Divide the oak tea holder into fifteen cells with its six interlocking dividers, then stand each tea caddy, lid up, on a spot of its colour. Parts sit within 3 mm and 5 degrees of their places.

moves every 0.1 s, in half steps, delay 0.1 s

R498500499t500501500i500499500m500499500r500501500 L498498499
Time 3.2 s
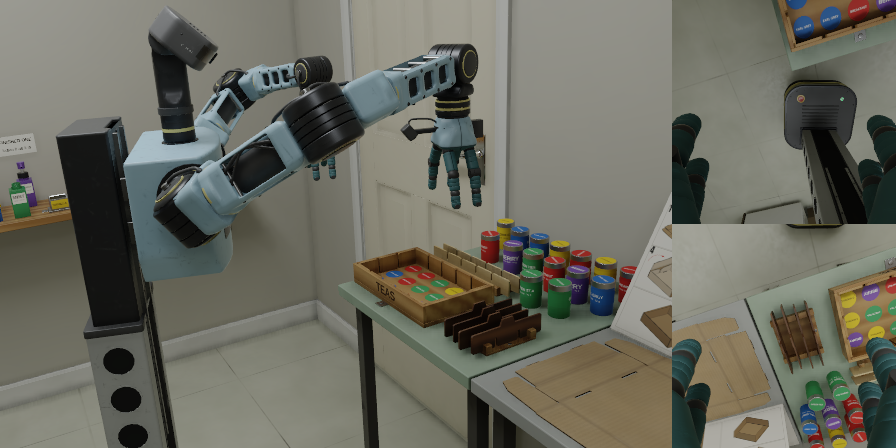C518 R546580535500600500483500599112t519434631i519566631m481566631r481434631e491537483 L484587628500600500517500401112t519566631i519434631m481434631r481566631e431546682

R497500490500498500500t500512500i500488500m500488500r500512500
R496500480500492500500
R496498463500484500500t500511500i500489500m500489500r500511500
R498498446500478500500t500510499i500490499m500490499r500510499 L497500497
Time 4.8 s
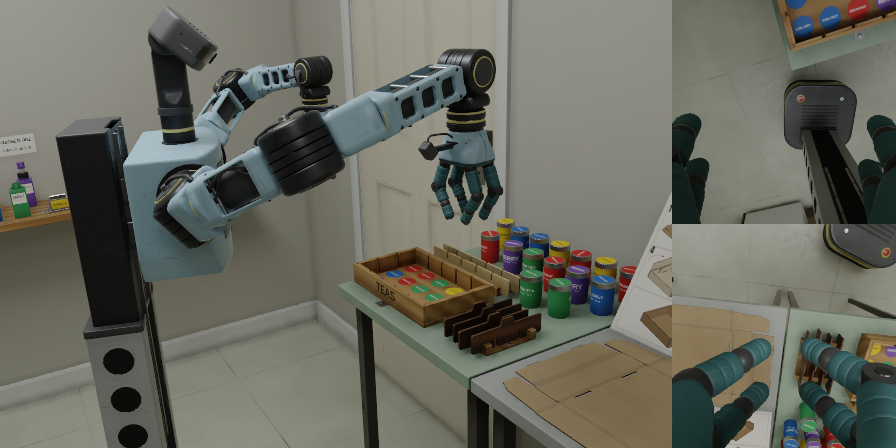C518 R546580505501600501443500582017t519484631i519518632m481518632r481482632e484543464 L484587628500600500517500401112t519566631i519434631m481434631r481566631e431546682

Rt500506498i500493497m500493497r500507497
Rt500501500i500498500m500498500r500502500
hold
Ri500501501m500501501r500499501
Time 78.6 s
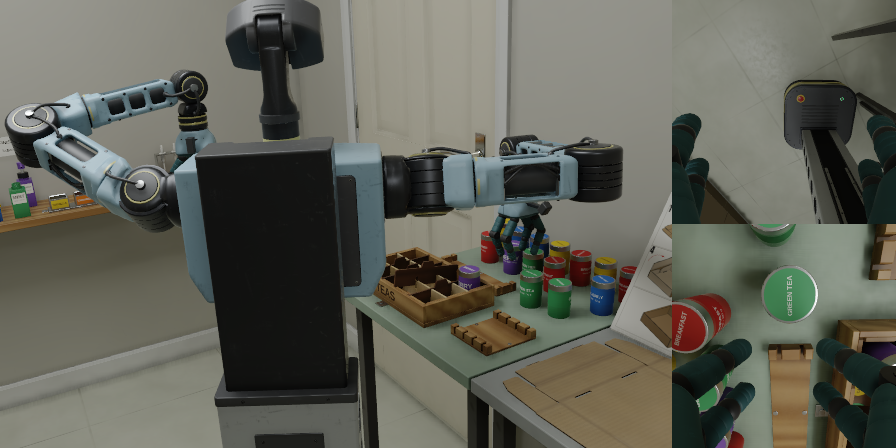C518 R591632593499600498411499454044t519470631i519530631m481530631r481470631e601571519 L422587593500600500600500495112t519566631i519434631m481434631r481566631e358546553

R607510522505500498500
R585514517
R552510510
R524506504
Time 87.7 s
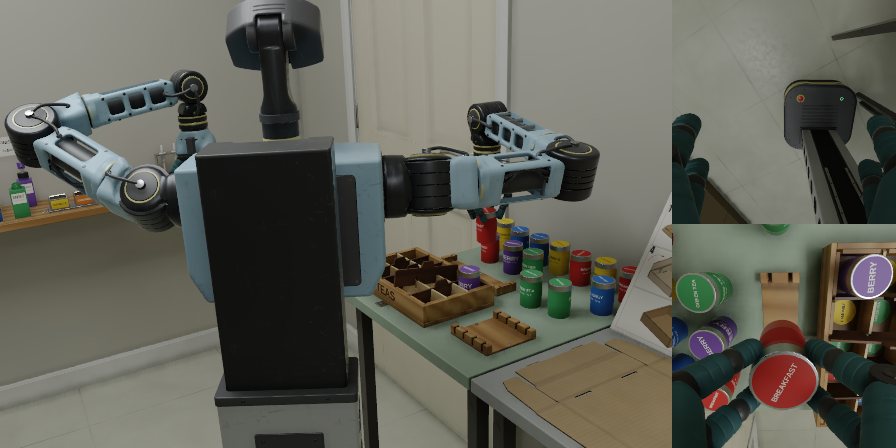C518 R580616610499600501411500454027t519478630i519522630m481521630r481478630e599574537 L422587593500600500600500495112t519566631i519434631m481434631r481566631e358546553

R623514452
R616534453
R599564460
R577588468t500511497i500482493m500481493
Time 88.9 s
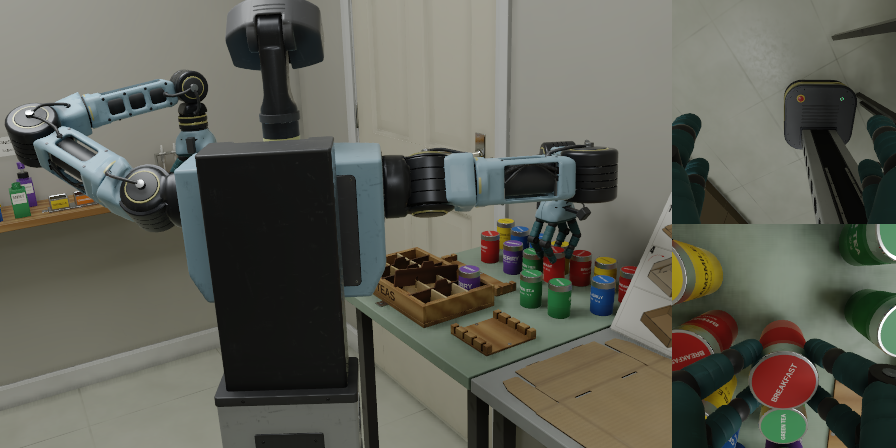C518 R613638598500600500411500454027t519478630i519522630m481521630r481478630e601573523 L422587593500600500600500495112t519566631i519434631m481434631r481566631e358546553

hold
hold
R496498499
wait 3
R499514497499500504500
R499530497498500506500
R499536497
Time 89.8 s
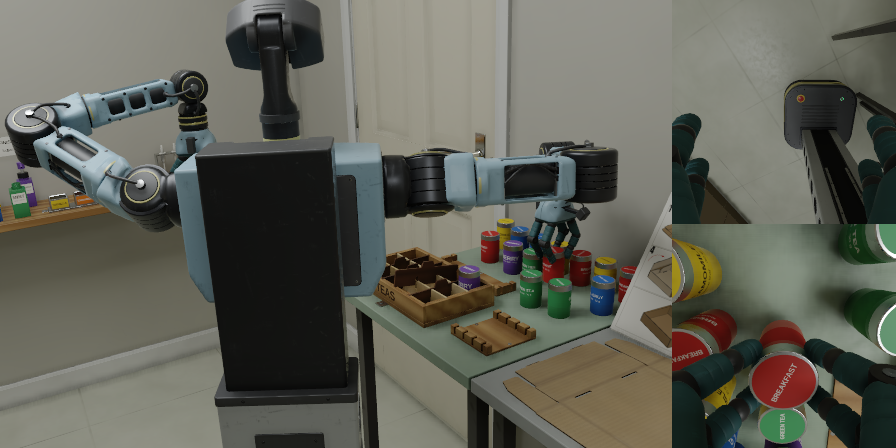C518 R613638598500600500411500454027t519478630i519522630m481521630r481478630e601573523 L422587593500600500600500495112t519566631i519434631m481434631r481566631e358546553

R498528499t500508498i500486495m500486495r500514495
R498514499t500503500i500495499m500495499r500505499
Rt500499500i500501500m500501500r500499500
R499498497t500497500i500503500m500503500r500497500
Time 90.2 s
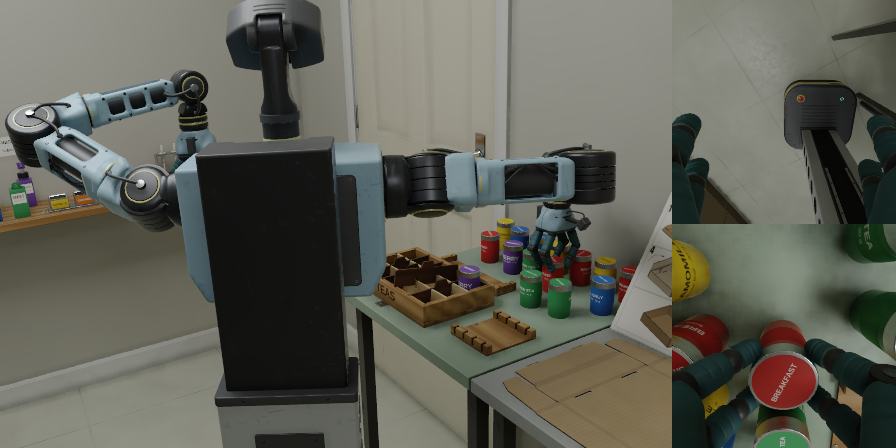C518 R613644598497600499411497454028t519477630i519522630m481521630r481478630e601574525 L422587593500600500600500495112t519566631i519434631m481434631r481566631e358546553

R499492497t500495500i500505500m500505500r500495500
R499484497
R499474497m500504500
Rt500498500i500503500m500503500r500498500
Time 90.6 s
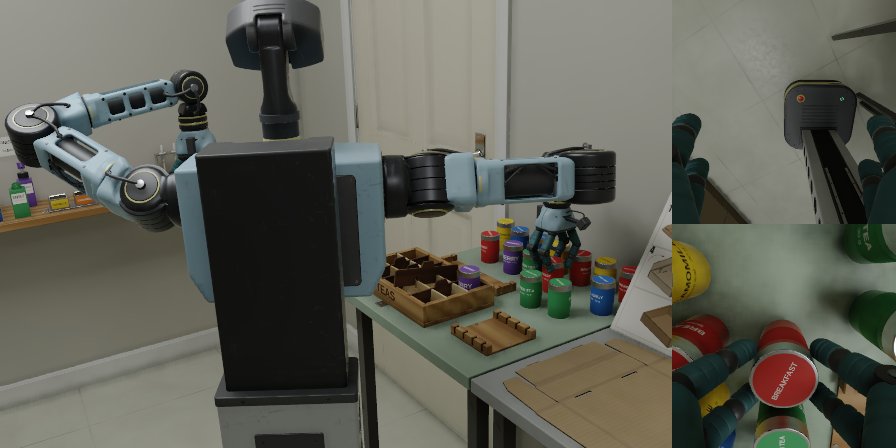C518 R613643598498600499411498454037t519473630i519526630m481526631r481474630e601574524 L422587593500600500600500495112t519566631i519434631m481434631r481566631e358546553

R498486499m500503500r500498500
hold
Rt500499501r500498501
Ri500501501
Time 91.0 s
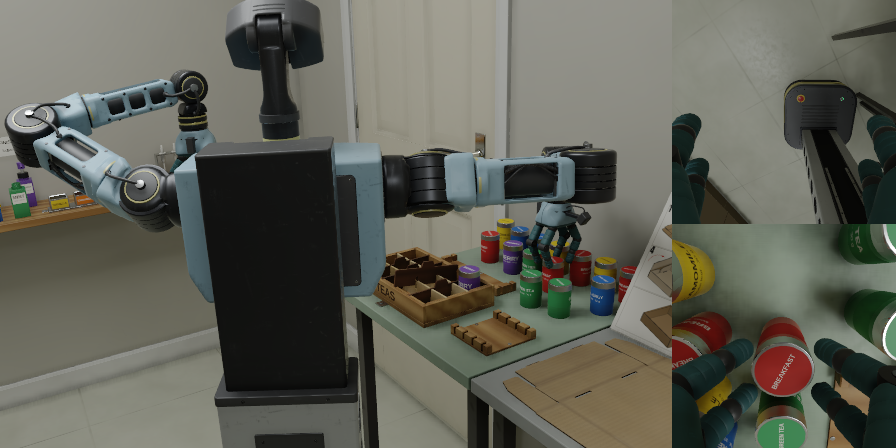C518 R613640598498600499411498454041t519471630i519529630m481529631r481471630e601574524 L422587593500600500600500495112t519566631i519434631m481434631r481566631e358546553

R497496497
R491476495
R479454493
R450440487
R418440480
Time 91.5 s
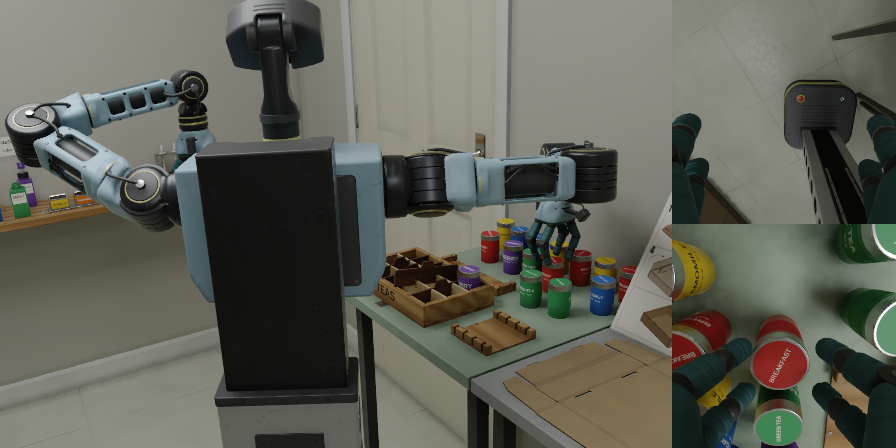C518 R612639598498600499411498454043t519470631i519530631m481529631r481470631e601573523 L422587593500600500600500495112t519566631i519434631m481434631r481566631e358546553

R393452473
R381466469501500498500
R377482470
R373494469
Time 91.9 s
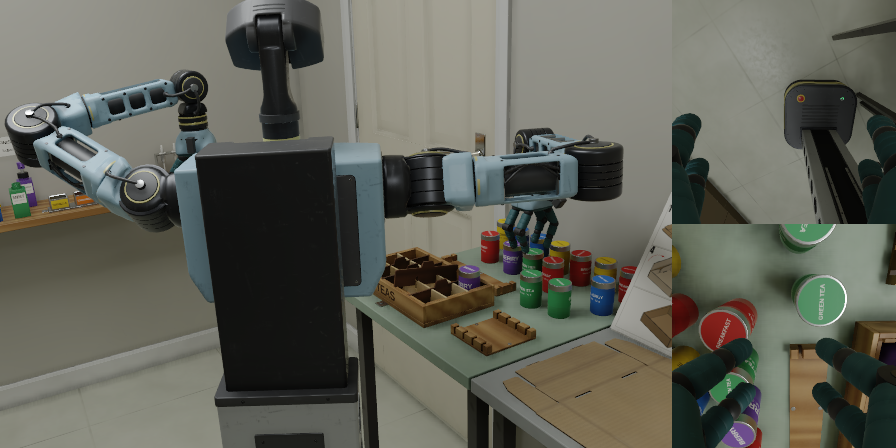C518 R596629594499600500411499454043t519470631i519530631m481529631r481470631e601570518 L422587593500600500600500495112t519566631i519434631m481434631r481566631e358546553

R373502469500500500500
R375510469
R393518473
R414522479500500500500
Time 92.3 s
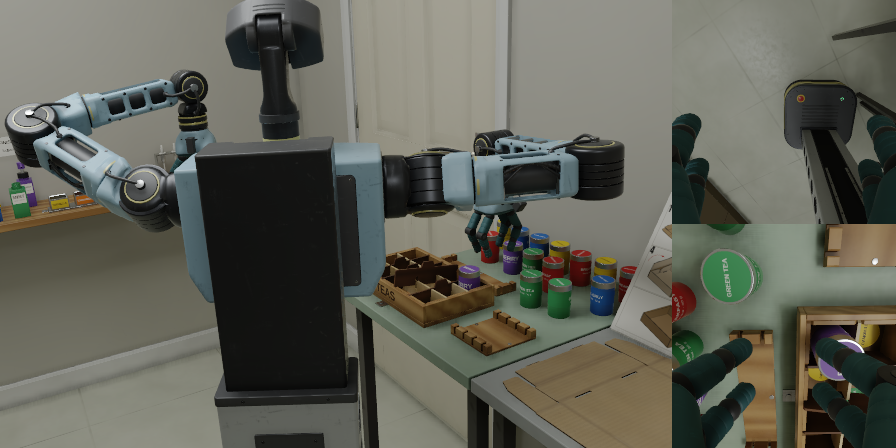C518 R575628589501600501411501454043t519470631i519530631m481529631r481470631e601570518 L422587593500600500600500495112t519566631i519434631m481434631r481566631e358546553

R447518488
R473510493
hold
hold
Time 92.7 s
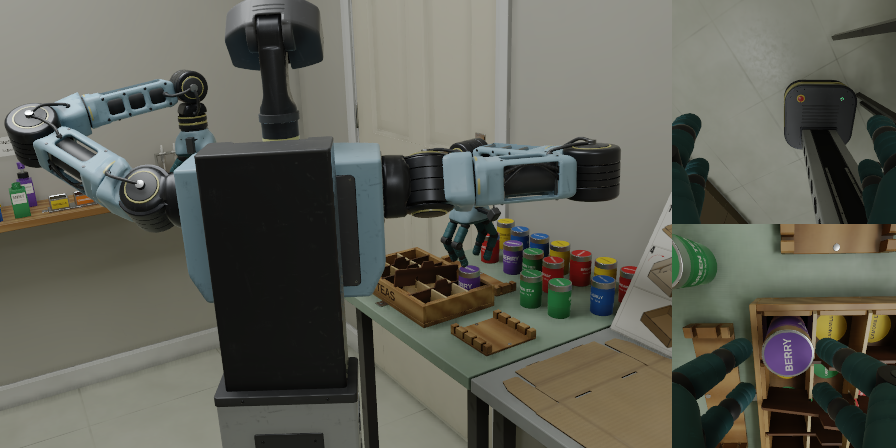C518 R563632587501600501411501454043t519470631i519530631m481529631r481470631e601571521 L422587593500600500600500495112t519566631i519434631m481434631r481566631e358546553

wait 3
R501500498
hold
hold
R501520498
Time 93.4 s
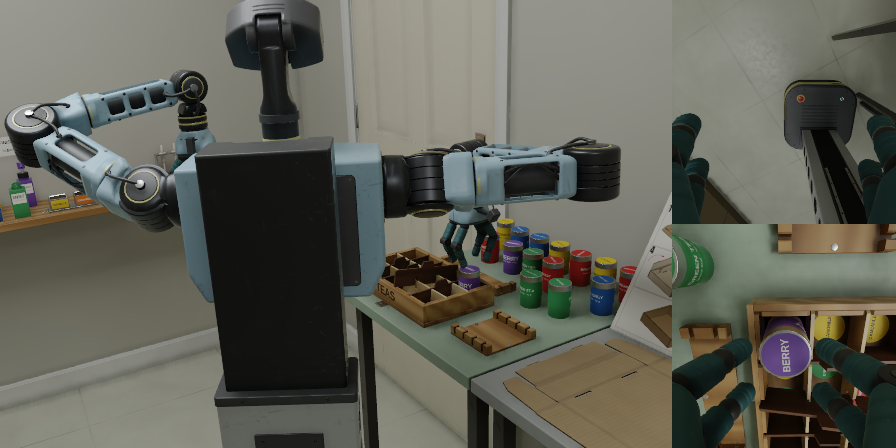C518 R563632587500600501411501454043t519470631i519530631m481529631r481470631e601571521 L422587593500600500600500495112t519566631i519434631m481434631r481566631e358546553

R499540497
R499548497
R499540497t500505500i500494500m500496501r500505500
R501526498
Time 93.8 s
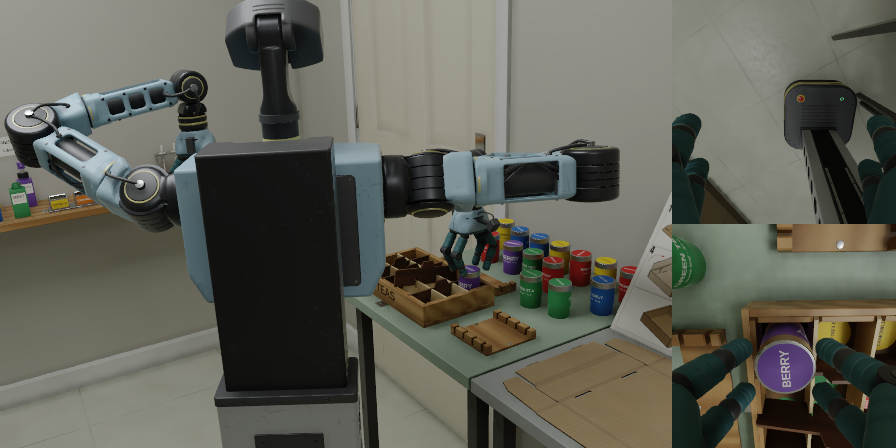C518 R563638587500600500411500454043t519471631i519530631m481529631r481470631e601572521 L422587593500600500600500495112t519566631i519434631m481434631r481566631e358546553

R501514498t500505500m500495500r500506500
Rt500502500i500498500m500498500r500502500
Rt500507498i500490497m500490497r500510497
Rt500513496i500480494m500481494r500519494
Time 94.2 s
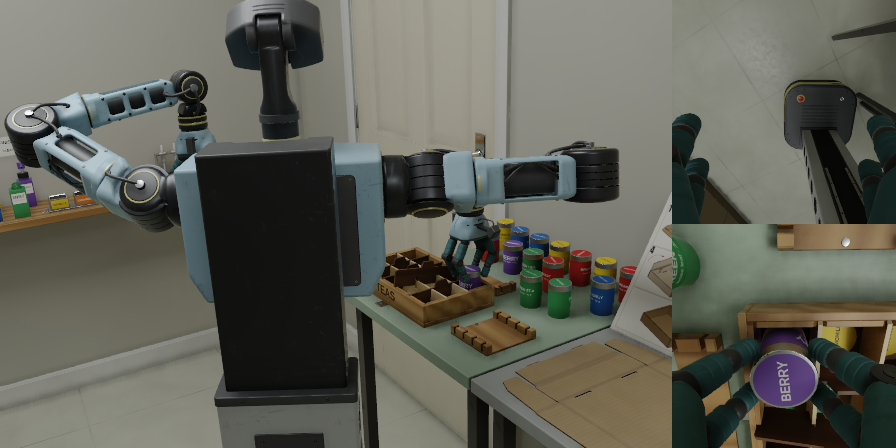C518 R563641587500600501411501454032t519476631i519525631m481525631r481475631e601573522 L422587593500600500600500495112t519566631i519434631m481434631r481566631e358546553

Rt500514495i500477492m500478492r500522492
Ri500481493m500481494r500519493
R499494497t499509497i500484494m500485495r500516494
R499472497t499508498i500485495m500486496r500515496
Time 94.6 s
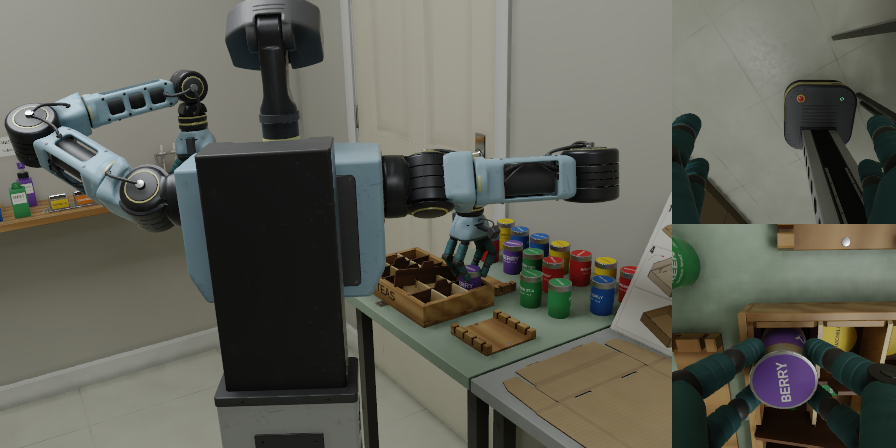C518 R563641587500600500411501454026t519479630i519521631m481522630r481478630e601573522 L422587593500600500600500495112t519566631i519434631m481434631r481566631e358546553

R499442497i500486495m500487496r500514496
R499408497t500508498
R503386497t500508498i500487496m500488496r500513496
R527388497t500507498
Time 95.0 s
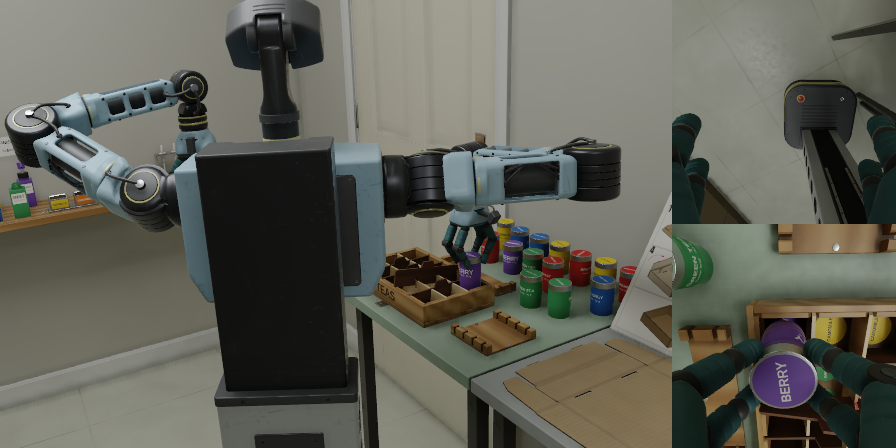C518 R563630587500600501411501454027t519479630i519521631m481522631r481477631e601571520 L422587593500600500600500495112t519566631i519434631m481434631r481566631e358546553

R557406494i500488496
R594436492r500512496
R618462490m500489496
R630482490m500489497
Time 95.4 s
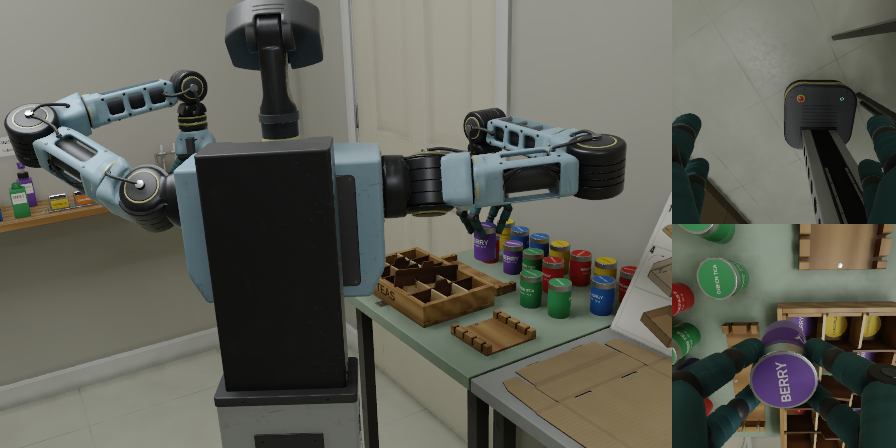C518 R574615586500600501411501454027t519479630i519522631m481522630r481477631e601568516 L421587593500600500600500495112t519566631i519434631m481434631r481566631e358546553

R633492489500500500500t499507498r500513496
R635504490e497496473
R634514492
R630530492
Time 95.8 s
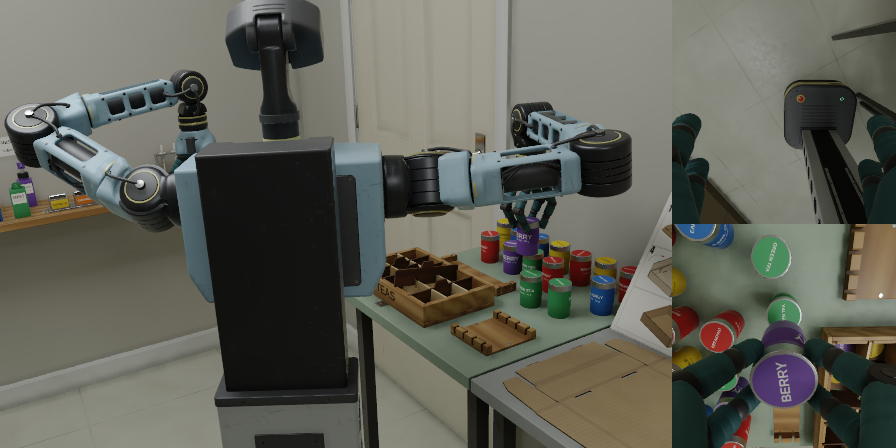C518 R597614585499600500411499454027t519479630i519522631m481522631r481477631e600565508 L422587593500600500600500495112t519566631i519434631m481434631r481566631e358546553

R622546492
R603572491
R579592493
R546600495
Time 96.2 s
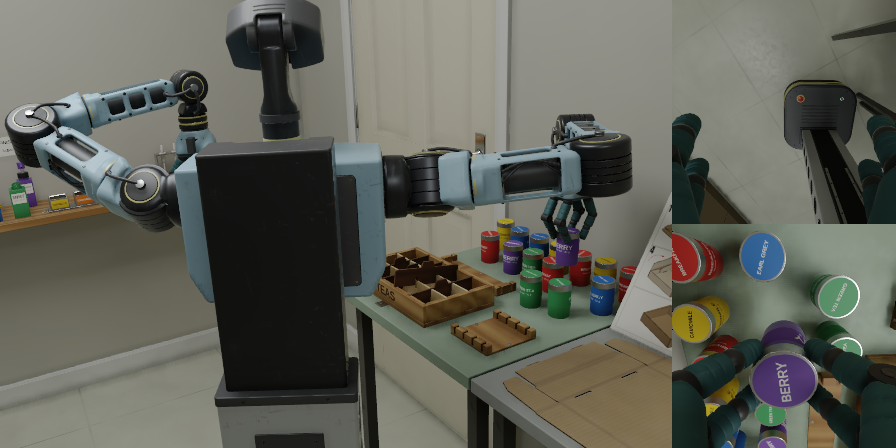C518 R617623583499600500411499454027t519479630i519522631m481522631r481477631e600565509 L422587593500600500600500495112t519566631i519434631m481434631r481566631e358546553

R520590498
R503560497
hold
hold
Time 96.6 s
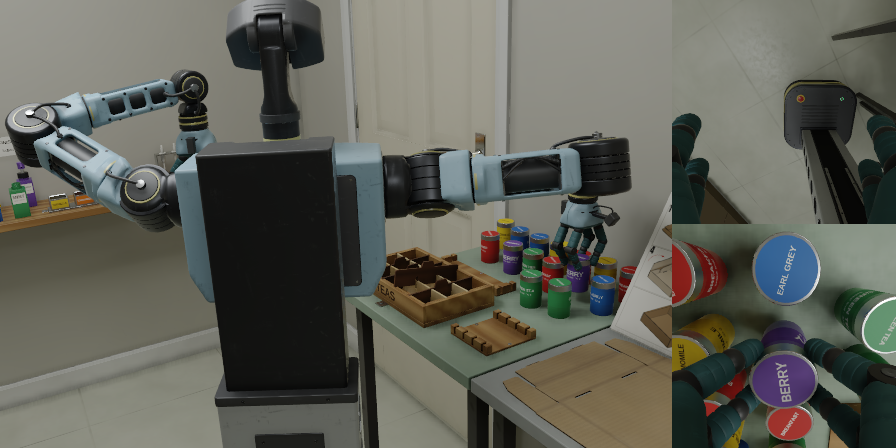C518 R622637583500600500411500454027t519479630i519522631m481522631r481477631e601567511 L422587593500600500600500495112t519566631i519434631m481434631r481566631e358546553

hold
hold
R498516499
R498530499
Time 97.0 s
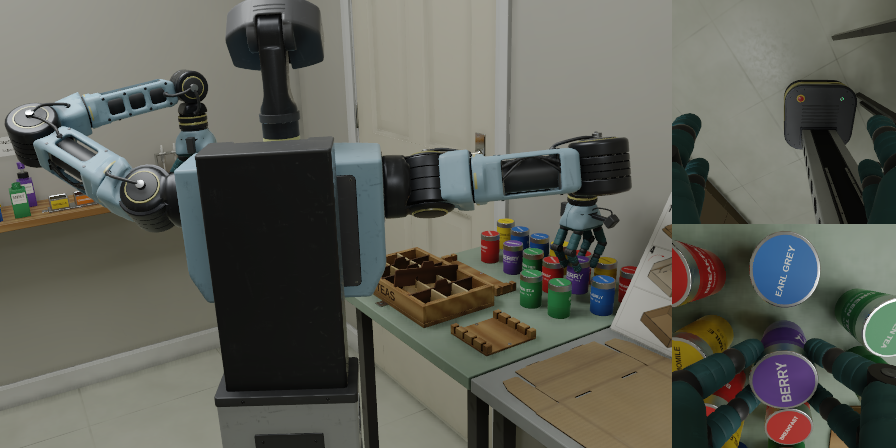C518 R621638583500600500411500454027t519479630i519522631m481522631r481477631e601567511 L422587593500600500600500495112t519566631i519434631m481434631r481566631e358546553

R498534499
R498526499t500505498i500490497m500491497r500510497
R499514497500500500500t500502499i500497499m500497499r500503499
Rt500499500i500501500m500501500r500499500
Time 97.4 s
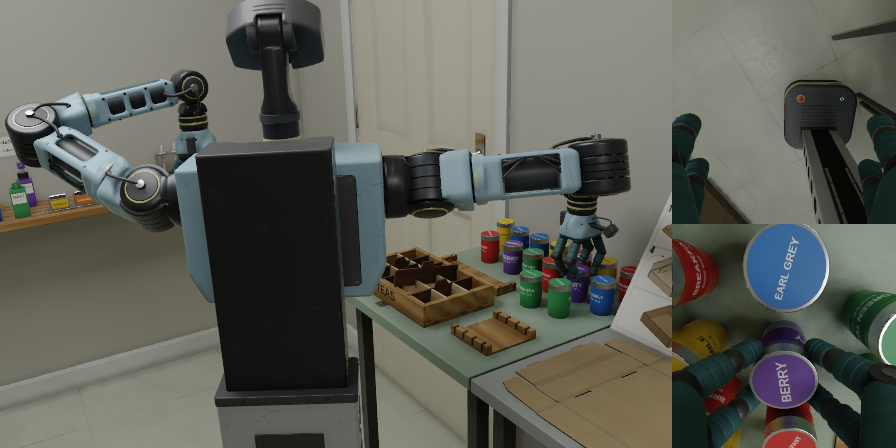C518 R621643583500600500411500454027t519478630i519522631m481522631r481477631e601567512 L422587593500600500600500495112t519566631i519434631m481434631r481566631e358546553

R499498497t500497500i500503500m500503500r500497500
R499494497t500495500i500505500m500505500r500495500
R499484497t500493500i500507500m500507500r500494500
R499476497t500495501
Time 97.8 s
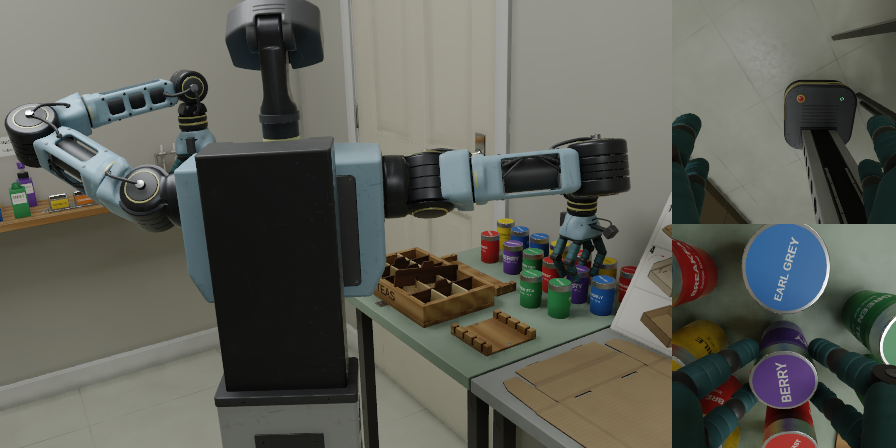C518 R621643583500600500411500454035t519474630i519526631m481526631r481473631e601568512 L422587593500600500600500495112t519566631i519434631m481434631r481566631e358546553

R498478499m500503500
R498486499r500499500
hold
hold
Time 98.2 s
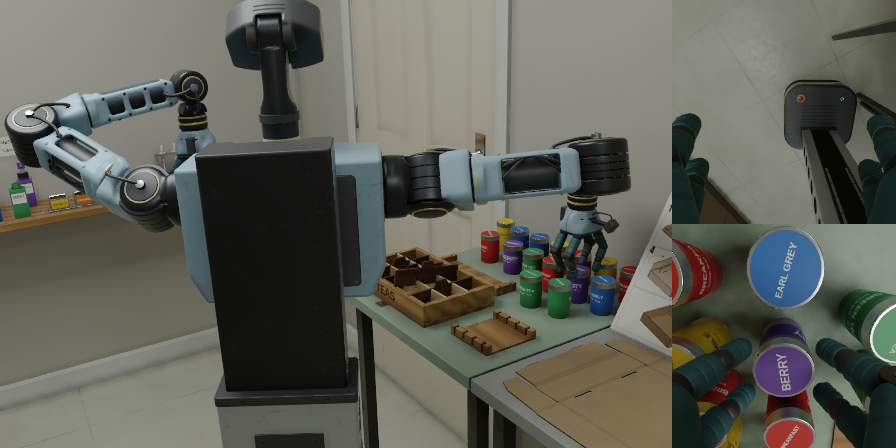C518 R621640583500600500411500454043t519470631i519530631m481530631r481470631e601567512 L422587593500600500600500495112t519566631i519434631m481434631r481566631e358546553

hold
R494484498
R487470500500496500500t500506500i500494500m500495500r500505500
R471456503501484503500t500512500i500488500m500489500r500511500
R452454509501468503500t500512500m500489500r500511500
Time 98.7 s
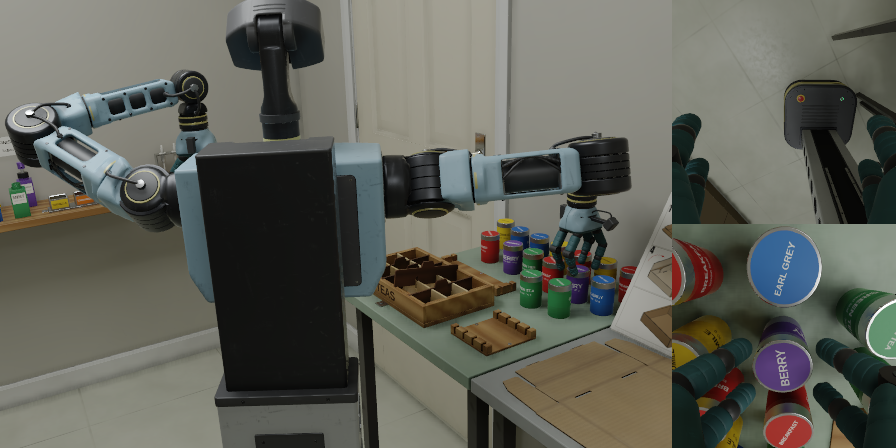C518 R621638583500600500411500454042t519471631i519529631m481529631r481471631e601567511 L422587593500600500600500495112t519566631i519434631m481434631r481566631e358546553

R434456513502458505500i500489500m500489500r500511500
R421464515501454504500t500505500i500496500m500496500r500504500
R414472515500452506500t500503500i500496500m500496500r500504500
R412478516502452505500t500503499i500497499r500503499
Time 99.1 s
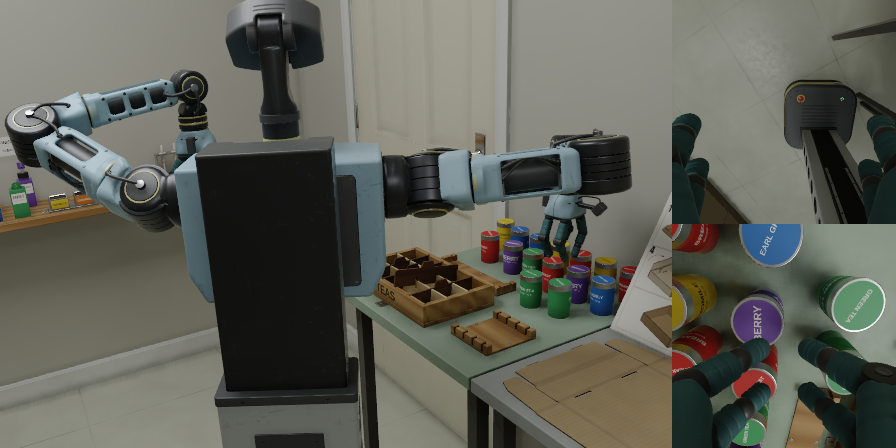C518 R611631585498600501423499436017t519483631i519517631m481518631r481482631e601566510 L422587593500600500600500495112t519566631i519434631m481434631r481566631e358546553

R412482516502452507500t499508497i500487496m500487496r500513496
R411486518502452505500t499503499i500497499m500497499r500503499
R411490518502452507500t500507498i500490497m500490497r500510497
R411494518502454505500t500496502i500505502m500504502r500496502
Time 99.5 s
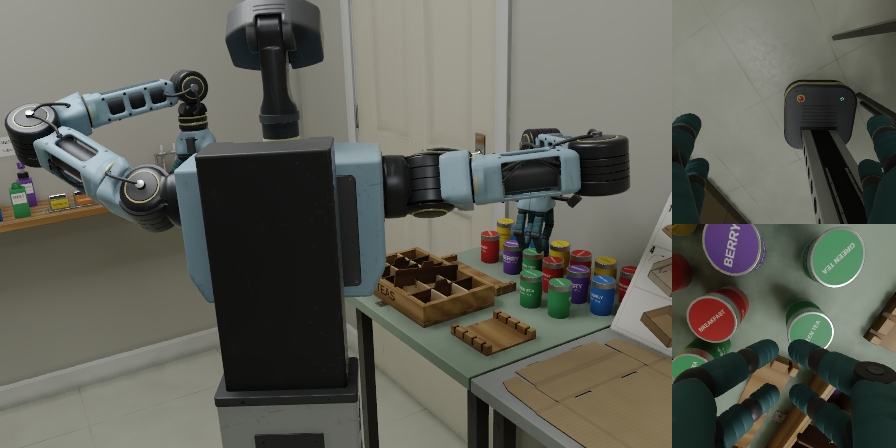C518 R598628588495600501442498419006t519489629i519511629m481512629r481489629e601566512 L422587593500600500600500495112t519566631i519434631m481434631r481566631e358546553

R409496517502454507500
R409498517502454505500
R409498517502452507500
R411500518502452507500
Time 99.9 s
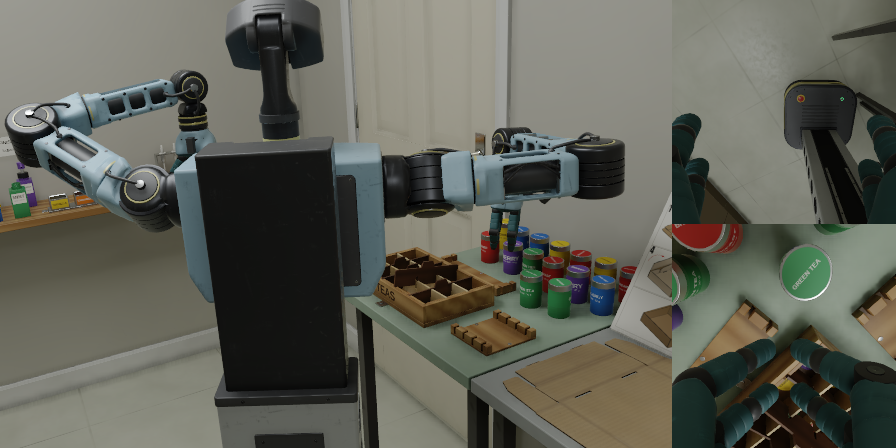C518 R581627592492600500470497405010t518486631i519513630m481513630r481487630e601569518 L422587593500600500600500495112t519566631i519434631m481434631r481566631e358546553

R411502518502452507500
R411504518502454505500
R409506517502454505500e491526562
R412508516502454505500e487526563
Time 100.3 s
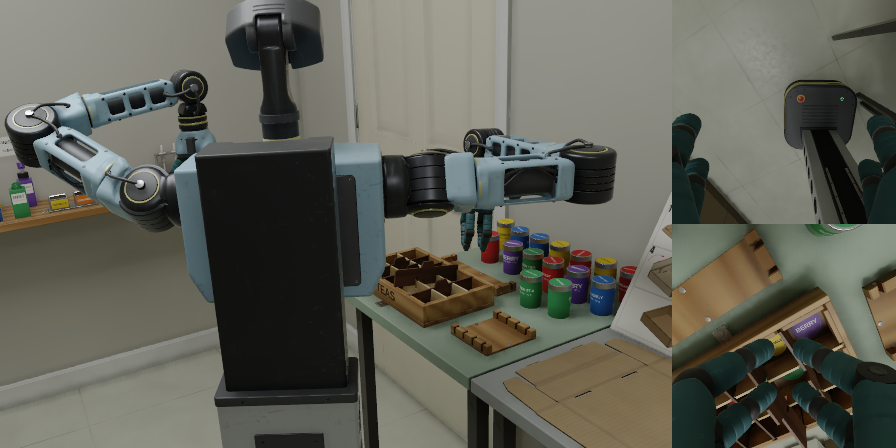C518 R565628596489599498499498400012t518486631i519514631m481514631r481486631e601574526 L422587593500600500600500495112t519566631i519434631m481434631r481566631e358546553

R414510517502452505500e484524564
R418512516502452507500e483522560
R432516512502452507500e482522553
R448518509502456505500
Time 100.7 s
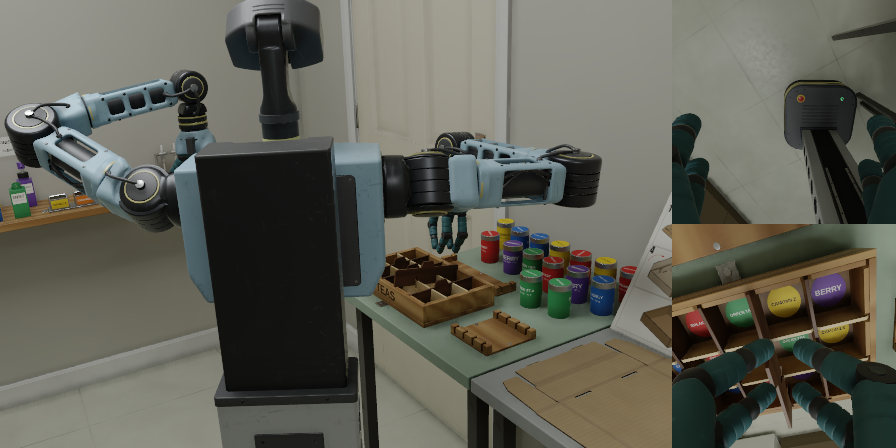C518 R550629599488599495527499404012t518486631i519514631m481514631r481486631e598578537 L422587593500600500600500495112t519566631i519434631m481434631r481566631e358546553

R471514505503470503500
R487506500501484503500
hold
hold
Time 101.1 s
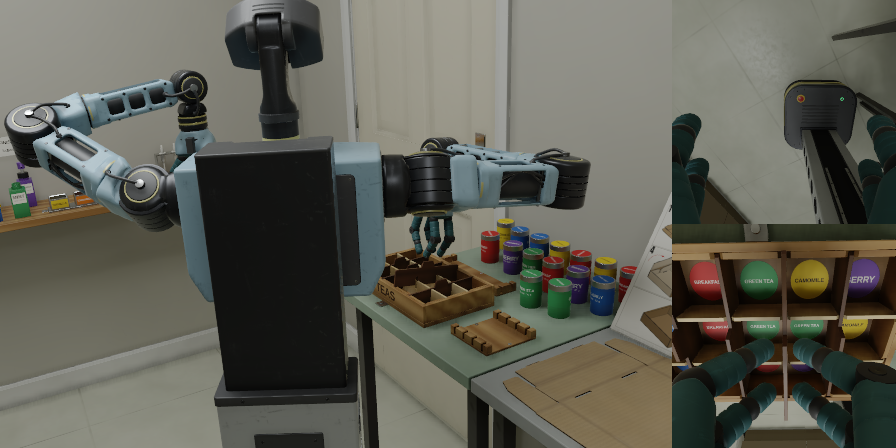C518 R543632600487599494546501411012t518486631i519514631m481514631r481486631e596581542 L421587593500600500600500495112t519566631i519434631m481434631r481566631e358546553

hold
R495520496
R491538495
R489548494
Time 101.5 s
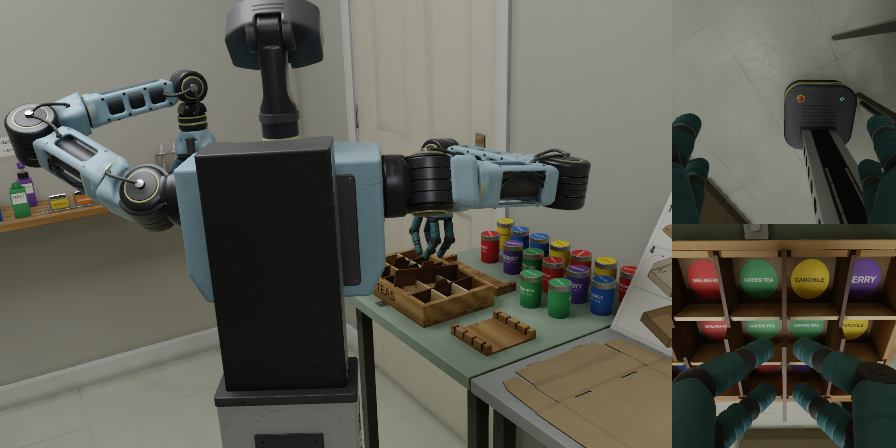C518 R543633600486599493546500411012t518486631i519514631m481514631r481486631e596581542 L421587593500600500600500495112t519566631i519434631m481434631r481566631e358546553

R493542495
R495530496
R498518495t500505500i500496500m500496500r500504500
R497510497
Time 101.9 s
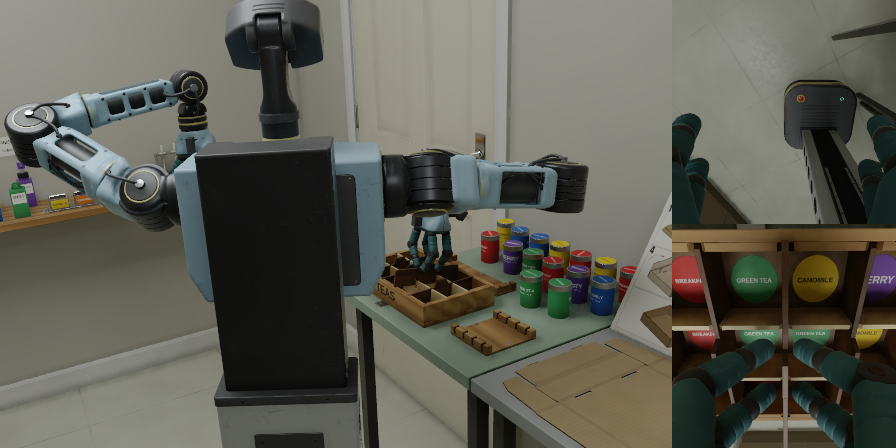C518 R542641600486599493546500411012t518486631i519514631m481514631r481486631e596583543 L422587593500600500600500495112t519566631i519434631m481434631r481566631e358546553

Rt500505499i500496500m500496500
Rt500505499i500496500m500496500r500504500
R501500498t500505500i500496500m500496500r500504500
Rt500500501i500496500m500496500
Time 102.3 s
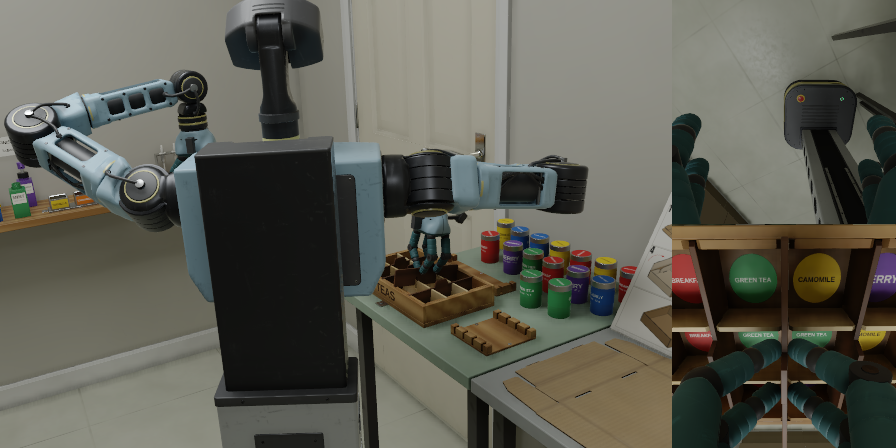C518 R542642599486599493546501411002t518492631i519510631m481510631r481491631e596584543 L421587593500600500600500495112t519566631i519434631m481434631r481566631e358546553

Rt501500500i500499500m500499500r500499500
Rt500508495i500488494m500488494r500511494
Rt500517491i500477487m500477487r500523487
R503492499505500498500t500522487i500470480m500470480r500531480
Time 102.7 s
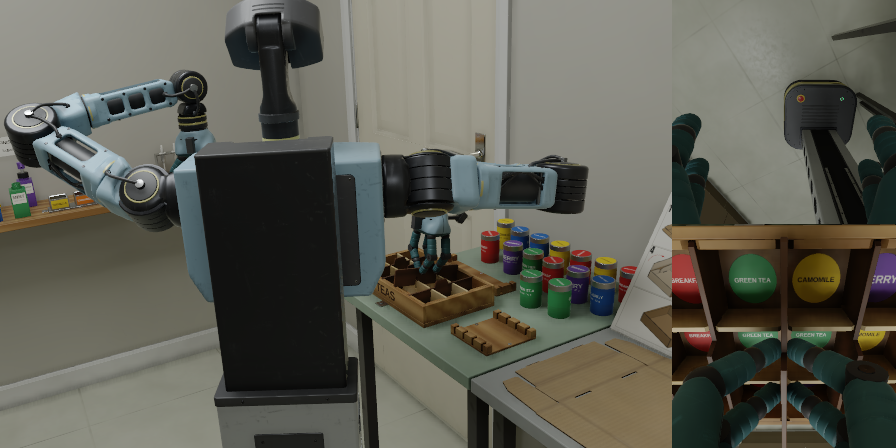C518 R542642599486599493546501411000t519493631i519508631m481508631r481492630e596584542 L421587593500600500600500495112t519566631i519434631m481434631r481566631e358546553

R503482499508500494500t500520488r500529481
R501472496510500489500
R499466496510500484500r500528482
R497468497511500481500t500519489
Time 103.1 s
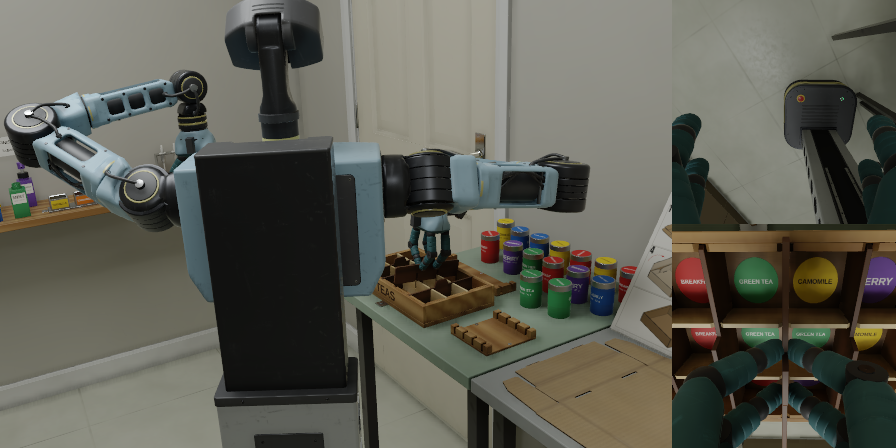C518 R542639599490599497547502412000t519494630i519508630m481507630r481494630e596583542 L421587593500600500600500495112t519566631i519434631m481434631r481566631e358546553

R495472496512500479500
R495482496511500481500
R497488497510500484500
R499494497506500489500
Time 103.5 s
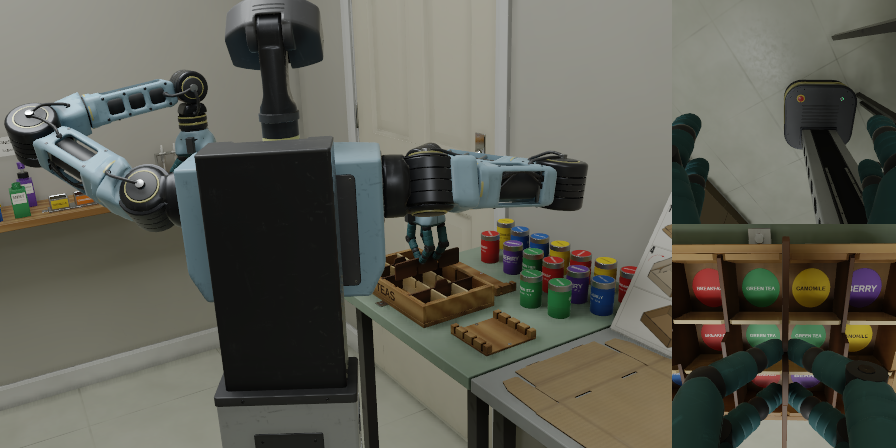C518 R542634599502600504547503412000t519494630i519508630m481507630r481494630e596582544 L421587593500600500600500495112t519566631i519434631m481434631r481566631e358546553

hold
hold
hold
hold
R497512497497500501500
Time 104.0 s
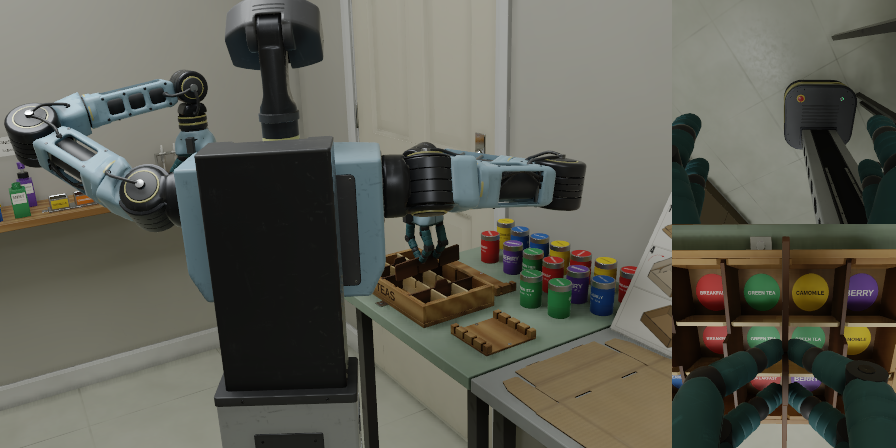C518 R542634599505600506547503412000t519494630i519508630m481507630r481494630e595582545 L422587593500600500600500495112t519566631i519434631m481434631r481566631e358546553

R497522497497500503500
R497526497
R497520497
R495512496
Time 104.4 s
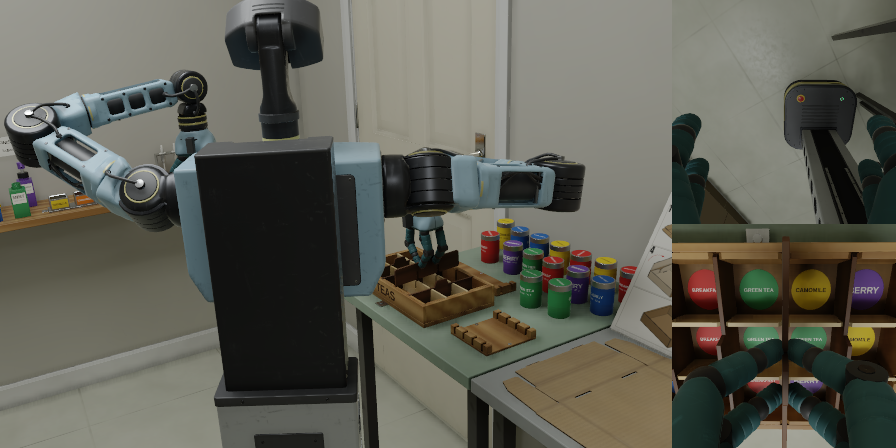C518 R541637599504600504547502412000t519494630i519508630m481507630r481494630e595583545 L421587593500600500600500495112t519566631i519434631m481434631r481566631e358546553

R493508495
R495508496499500502500
R497510497
R501512498498500506500
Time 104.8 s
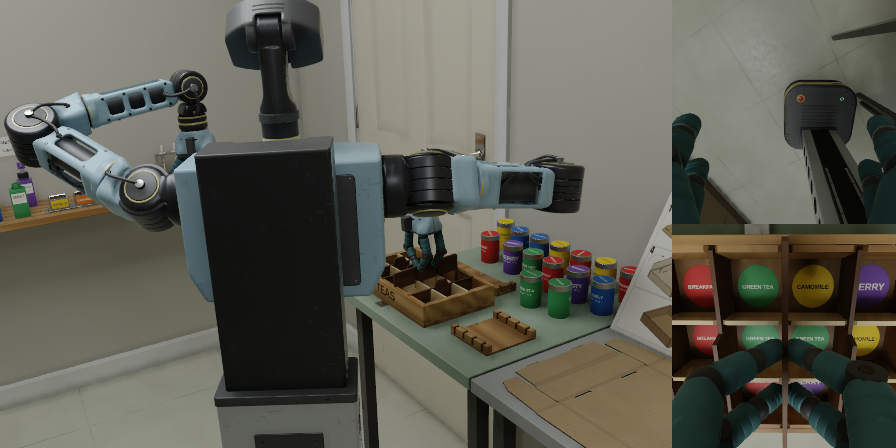C518 R541639599503600504547502412000t519494630i519508630m481507630r481494630e595584545 L421587593500600500600500495112t519566631i519434631m481434631r481566631e358546553

R503512499498502506500
R502508501498502506500
hold
hold
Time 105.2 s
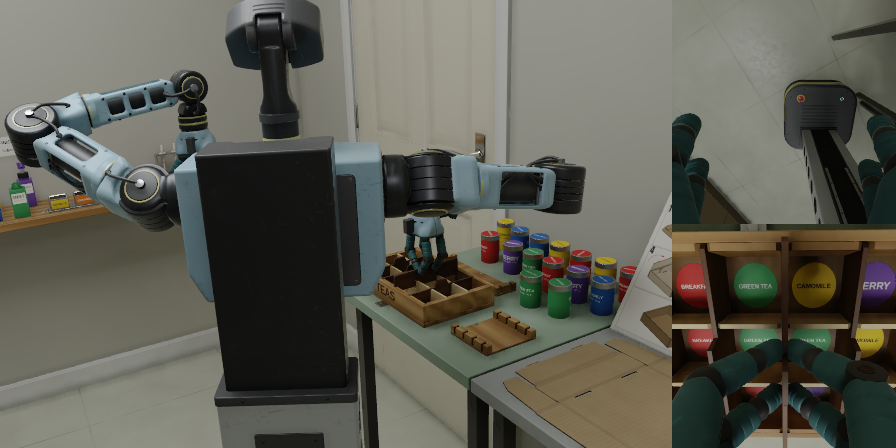C518 R541641599500600503546502411000t519494630i519508630m481507630r481494630e595584544 L422587593500600500600500495112t519566631i519434631m481434631r481566631e358546553

R501498498500500500500
hold
R501500498
R501506498
R501514498
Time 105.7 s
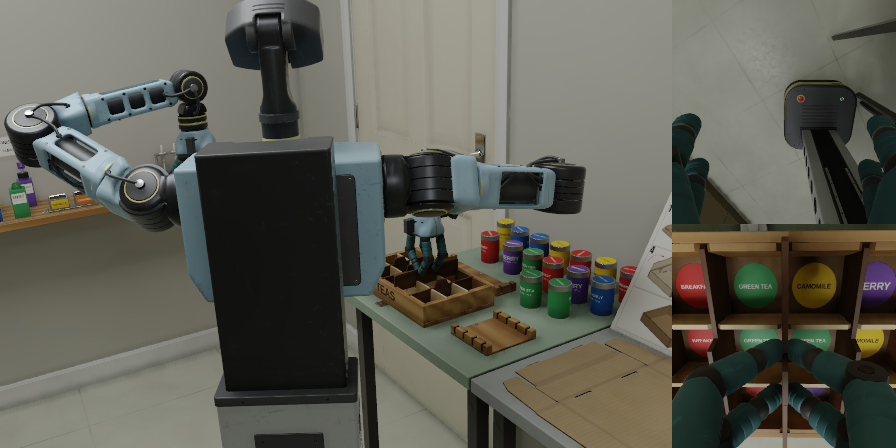C518 R541641599500600502547502412000t519494630i519508630m481507630r481494630e595584544 L421587593500600500600500495112t519566631i519434631m481434631r481566631e358546553

R501522498
R501528498
R501526498
R498522499499500502500
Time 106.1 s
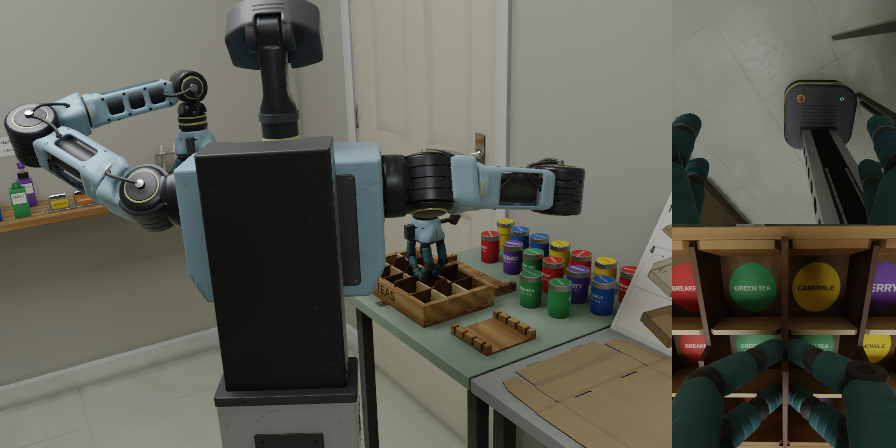C518 R541645599500600502547502412000t519494630i519508630m481507630r481494630e595585544 L421587593500600500600500495112t519566631i519434631m481434631r481566631e358546553

R499514497
R501508498t500514492i500477486m500477486r500521487
Rt500505497i500492496m500492496r500508496
Rt500499500i500501500m500501500r500499500
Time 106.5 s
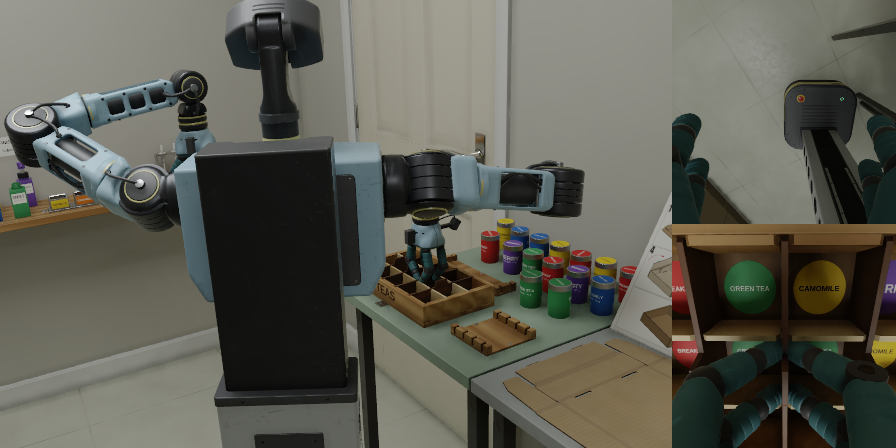C518 R541648599499600502547502412000t519494630i519508630m481507630r481493630e595586544 L422587593500600500600500495112t519566631i519434631m481434631r481566631e358546553

R499498497t500497500i500503500m500503500r500497500
Rt500495500i500505500m500505500r500495500
R499496497t500485500i500515500m500515500r500485500
R500494500t500485501m500517500r500483501
R500492500t500490501i500510500m500513500r500483500
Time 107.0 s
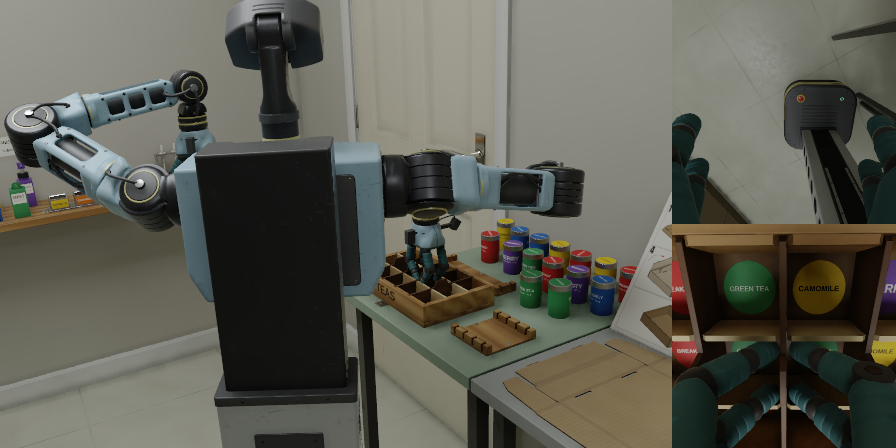C518 R541648599499600502547502412011t519487630i519514631m481514631r481487630e595586544 L422587593500600500600500495112t519566631i519434631m481434631r481566631e358546553

R501492498i500504500m500506500r500488500
R499490497m500499500r500498500
R499490497t500502500i500497500m500497500r500504500
Rt500506498i500491498m500490498r500512498
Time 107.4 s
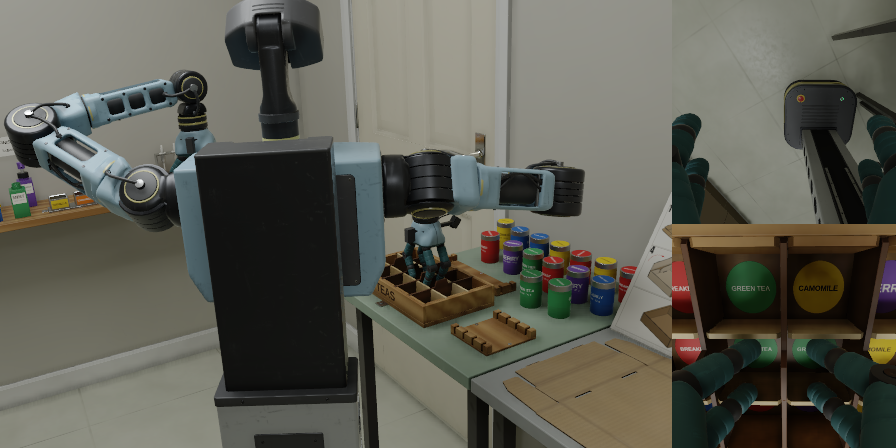C518 R541646599499600502547502412030t519477631i519523631m481525631r481471631e595586544 L421587593500600500600500495112t519566631i519434631m481434631r481566631e358546553

R501496498t500510497i500484496m500485496r500517496
Rt500498501i500502501m500501501r500501501
R501498498t500495502
Rm500508502
